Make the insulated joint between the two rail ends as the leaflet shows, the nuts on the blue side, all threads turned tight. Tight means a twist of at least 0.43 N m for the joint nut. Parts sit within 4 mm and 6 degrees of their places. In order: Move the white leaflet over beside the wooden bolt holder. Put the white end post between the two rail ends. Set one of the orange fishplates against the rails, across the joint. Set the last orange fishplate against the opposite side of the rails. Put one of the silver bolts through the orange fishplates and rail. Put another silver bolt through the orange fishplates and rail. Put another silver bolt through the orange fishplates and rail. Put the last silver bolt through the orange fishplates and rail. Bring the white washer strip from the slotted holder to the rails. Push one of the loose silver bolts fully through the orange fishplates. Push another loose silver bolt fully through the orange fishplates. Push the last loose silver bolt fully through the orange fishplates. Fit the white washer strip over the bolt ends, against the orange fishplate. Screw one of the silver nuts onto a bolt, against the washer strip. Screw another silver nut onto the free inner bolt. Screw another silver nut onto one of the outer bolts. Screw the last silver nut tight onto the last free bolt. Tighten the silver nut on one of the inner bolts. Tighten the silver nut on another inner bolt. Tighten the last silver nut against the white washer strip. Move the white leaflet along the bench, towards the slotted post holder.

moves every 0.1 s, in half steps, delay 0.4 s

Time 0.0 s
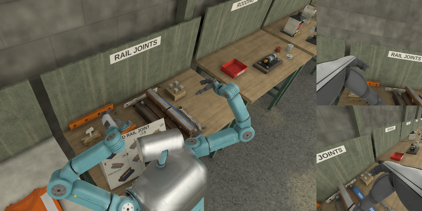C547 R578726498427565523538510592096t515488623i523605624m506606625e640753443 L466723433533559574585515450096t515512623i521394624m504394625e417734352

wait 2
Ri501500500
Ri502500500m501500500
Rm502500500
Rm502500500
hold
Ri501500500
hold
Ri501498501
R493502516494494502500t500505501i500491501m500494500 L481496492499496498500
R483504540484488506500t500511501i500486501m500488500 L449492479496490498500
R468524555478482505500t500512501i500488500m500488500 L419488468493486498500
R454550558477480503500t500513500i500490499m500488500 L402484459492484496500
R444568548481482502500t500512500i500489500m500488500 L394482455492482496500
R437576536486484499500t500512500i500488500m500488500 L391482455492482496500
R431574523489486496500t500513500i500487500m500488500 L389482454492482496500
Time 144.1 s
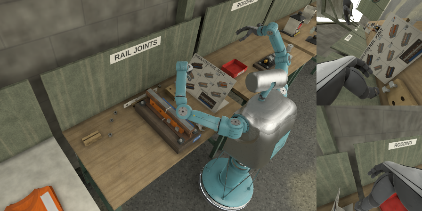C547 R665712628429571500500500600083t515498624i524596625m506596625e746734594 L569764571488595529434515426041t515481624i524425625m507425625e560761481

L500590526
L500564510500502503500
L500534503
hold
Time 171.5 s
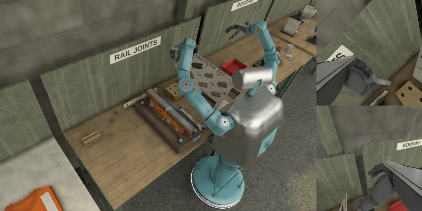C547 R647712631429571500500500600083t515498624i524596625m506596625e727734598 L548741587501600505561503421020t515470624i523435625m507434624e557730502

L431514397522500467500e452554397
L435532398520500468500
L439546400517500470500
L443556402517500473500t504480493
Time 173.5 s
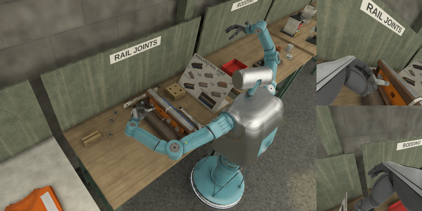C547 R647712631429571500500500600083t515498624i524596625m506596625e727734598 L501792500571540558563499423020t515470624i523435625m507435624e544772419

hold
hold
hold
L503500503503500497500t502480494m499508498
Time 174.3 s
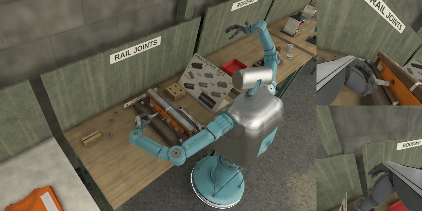C547 R647712631429571500500500600083t515498624i524596625m506596625e727734598 L507803500573534560564500423020t515470624i523435625m507435624e548780416

L509500508e507516502
L509498508e507514502
L508500506502500499500
L508500506
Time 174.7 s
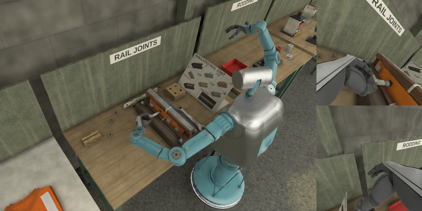C547 R647712632429571500500500600083t515498624i524596625m506596625e727734598 L509804502574526562564500423020t515470624i523435625m506435625e549785417

L509500508e507510499
L509498508e507512499
L509498508e507510499
L509500508e506510501
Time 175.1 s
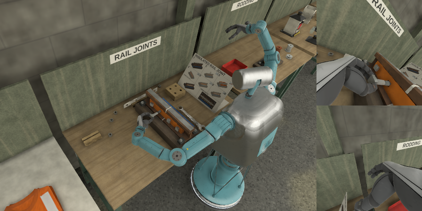C547 R647712631429571500500500600083t515498624i524596625m506596625e727734598 L511804503575524562564500423020t515470624i523435625m506434625e550787417

L508498506e506510501
L508500506
L509500508
L509500508
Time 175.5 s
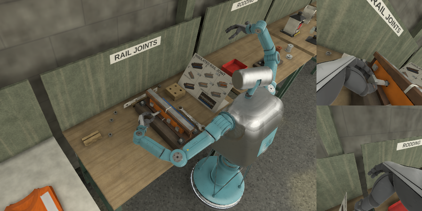C547 R647712632429571500500500600083t515498624i524596625m506596625e727734598 L513804505575524562564500423020t515470624i523435625m506434625e552789417

L511498507
L511498507
L508498506
L506500508
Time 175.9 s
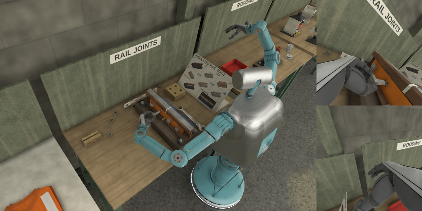C547 R647712631429571500500500600083t515498624i524596625m506596625e727734598 L515804507575524562564500423020t515470624i523435625m506434625e552791417

L509500508
L511500507
L509500508
L509500508
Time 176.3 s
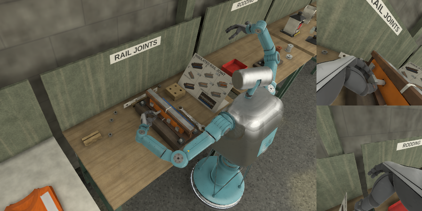C547 R647712631429571500500500600083t515498624i524596625m506596625e727734598 L517803508575524562564500423020t515470624i523435625m506435625e553791417

L509498508
L508498506
L508500506
L509500508
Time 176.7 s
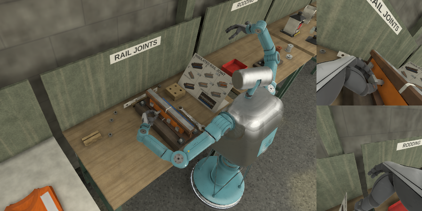C547 R647712631429571500500500600083t515498624i524596625m506596625e727734598 L519804510575524562564500423020t515470624i523435625m506435625e554792416

L509498508
L511498507
L509500508
L509500508
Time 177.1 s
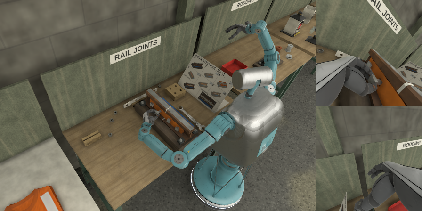C547 R647712631429571500500500600083t515498624i524596625m506596625e727734598 L520804511575524562564500423020t515470624i523435625m506435625e554792416

L509500508
L508500506
L507498505
L505500503
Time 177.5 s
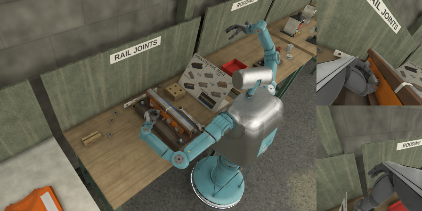C547 R647712631429571500500500600083t515498624i524596625m506596625e727734598 L522804513575524562564500423020t515470624i523435625m506435625e554792416

hold
hold
hold
L500500500t501489497i500507498m500504498
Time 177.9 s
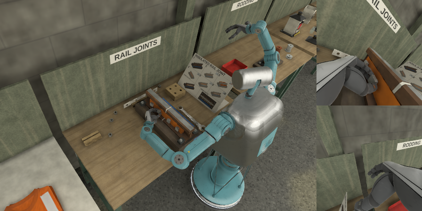C547 R646712631429571500500500600083t515498624i524596625m506596625e727734598 L524804514575524562564500423020t515471624i523435625m506435625e555793416

Lt500499500i500501500m500501500
Lt500501500i500499500m500499500
Lt500501500i499498500m500498500
Lt500501500i500498500m500498500
Lt500502500i500498500m500497500
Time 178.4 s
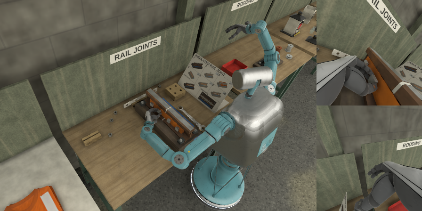C547 R647712631429571500500500600083t515498624i524596625m506596625e727734598 L524804514575524562564500423021t515471624i523435625m506435625e555793416

Lt500509500i500493500m500492501
Lt500513500i500488500m500487501
Lt500517500i500484500m500483501
Lt500517500i500483500m500483500
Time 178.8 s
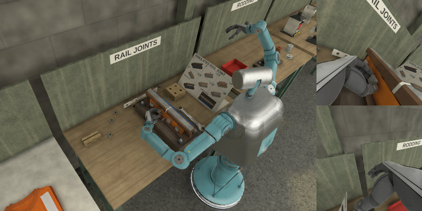C547 R647712631429571500500500600083t515498624i524596625m506596625e727734598 L524804514575524562564500423025t515473625i523433626m506433625e555793416

Lm500490500
hold
hold
hold
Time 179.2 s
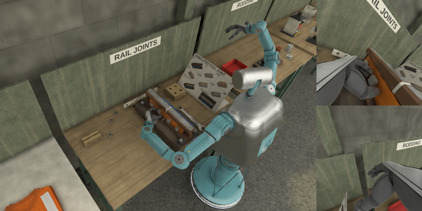C547 R647712631429571500500500600083t515498624i524596625m506596625e727734598 L524804514575524562564500423049t515485625i523421626m506420626e555793416

hold
hold
hold
hold
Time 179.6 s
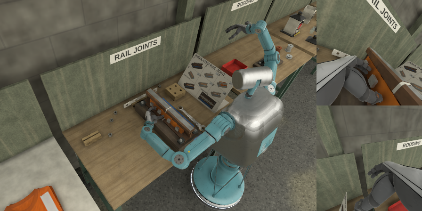C547 R647712631429571500500500600083t515498624i524596625m506596625e727734598 L524804514575524562564500423072t515497625i523410626m506410626e555793416

L493500495
L482500484
L473500483498498501500
L473500496497498503500
L476500509495498504500
L480500516495498507500
L481500518495496507500
L484500518495496507500
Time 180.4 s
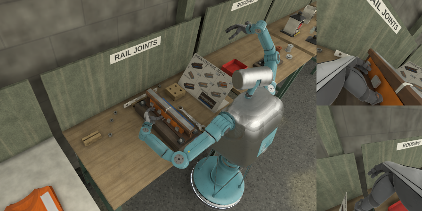C547 R647712631429571500500500600083t515498624i524596625m506596625e727734598 L521804512574524562564500423072t515497625i523410626m506410626e554792416

L484500518494496505500
L482500520494496505500
L490498519
L504500517500498503500e497494503
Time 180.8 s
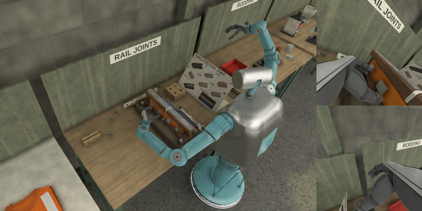C547 R647712631429571500500500600083t515498624i524596625m506596625e727734598 L516804515572529563565500424072t515497625i523410626m506410626e551792420

L514502514
L515500511
L509500508
L507500505
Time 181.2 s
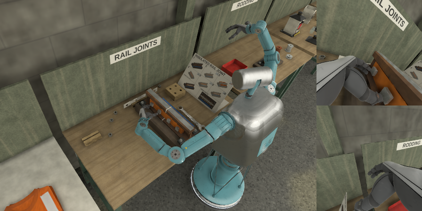C547 R647712631429571500500500600083t515498624i524596625m506596625e727734598 L513804519570534563567500426072t515497625i523410626m506410626e549791423

L505500491
L502502465t502499500
L510502440e523494455
L536500427t501500500e546508439
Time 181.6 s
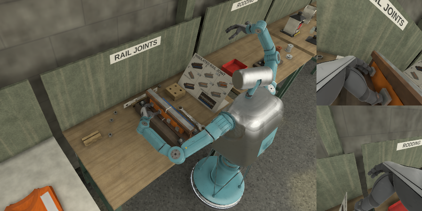C547 R646712631429571500500500600083t515498624i524596625m506596625e727734598 L515804521569534564568500426072t514497625i523410626m506410626e549790422

L560498422e568522431
L572500415t499500500e581522428
L574502411e588516430
L574502411
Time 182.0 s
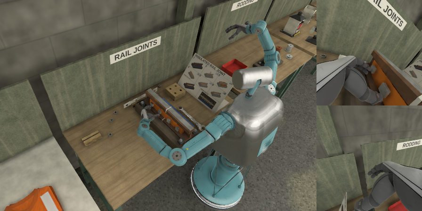C547 R647712632429571500500500600083t515498624i524596625m506596625e727734598 L516804514569534564568500426071t515496625i523410626m506410626e552789417

L572500420
L565500450
L552500478
L532500497
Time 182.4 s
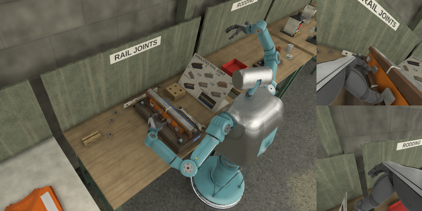C547 R647712631429571500500500600083t515498624i524596625m506596625e727734598 L530804497569535564568501427071t515496625i523410626m506410626e568793402

L515500506
L508500506
hold
Lt502501500
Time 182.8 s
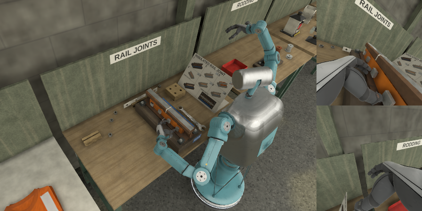C547 R647712631429571500500500600083t515498624i524596625m506596625e727734598 L543804485569535564568501427071t515496625i523410626m506410626e584795394

L504502505
hold
hold
L484500484t503501500
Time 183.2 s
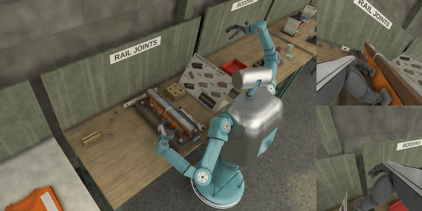C547 R646712631429571500500500600083t515498624i524596625m506596625e727734598 L545804485569534564568500426071t514496625i523410626m506410626e585795394

L463498471497498500500
L451478475487492503500t501500500e472466492
L448452491474486506500t499500500e464440481
L451424509464476509500e457422479
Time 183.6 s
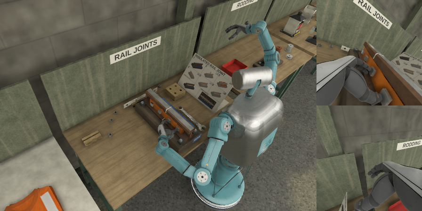C547 R646712631429571500500500600083t515498624i524596625m506596625e727734598 L545804486569534563567500426071t514496624i523410626m506410626e584795394

L452404524459468513500e450412484
L454390530463460515500
L456384531470456517500
L460382527481454518500
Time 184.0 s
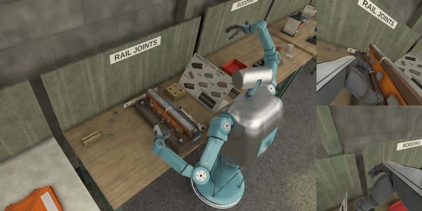C547 R646712631429571500500500600083t515498624i524596625m506596625e727734598 L536799481565542563571495430072t516497625i523410626m506410626e579789392

L465386524491454520500
L474404519500462518500
L483428514504472515500
L492462506504486507500
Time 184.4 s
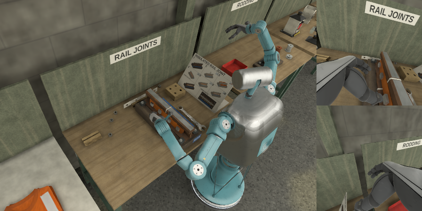C547 R647712631429571500500500600083t515498624i524596625m506596625e727734598 L525778487542565563588487454072t516497624i523410626m506410626e568772391

L498488501
L500500500500500500500
hold
B500501501
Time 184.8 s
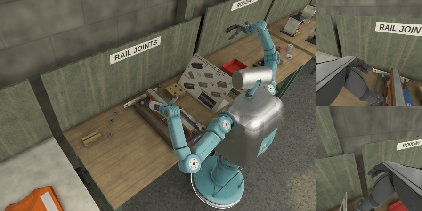C547 R647712632429571500500500600083t515498624i524596625m506596625e727734598 L518758491515571569598499480072t516497624i523410626m506410626e559764396

B500508504
B500520509
B499534515
B499545521
B498554526
